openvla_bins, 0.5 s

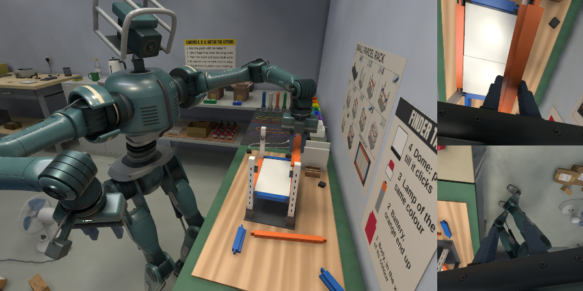R -239 188 526, -6 69 73, -99 3 -10, 41. L 273 10 860, 4 89 45, 95 10 -29, 26. Base. Camera 645, -3 -89 -45

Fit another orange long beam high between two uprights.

128 128 128 128 128 128 95 129 138 132 128 127 128 1 128 128 128
